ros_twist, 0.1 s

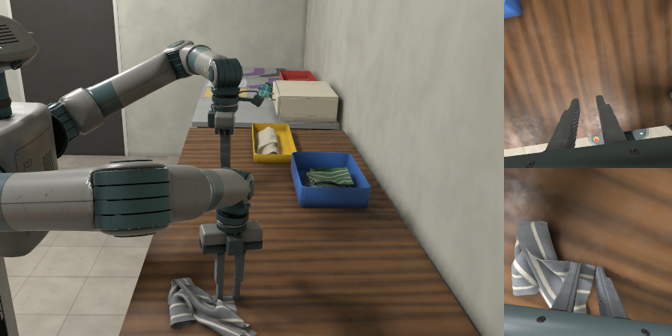R 570 -125 19, -4 -1 -100, 96 27 -4, 27. L 547 182 192, 0 0 -100, 0 -100 0, 30. Base. Camera 613 -1010 676, 0 93 -37, 100 1 2

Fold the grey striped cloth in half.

right_twist: {linear: {x: 0.000, y: 0.006, z: -0.019}, angular: {x: 0.00, y: 0.00, z: 0.00}}
right_gripper: {position: 0.027}
left_twist: {linear: {x: 0.000, y: 0.000, z: 0.000}, angular: {x: 0.00, y: 0.00, z: 0.00}}
left_gripper: {position: 0.030}
cmd_vel: {linear: {x: 0.000, y: 0.000}, angular: {z: 0.00}}
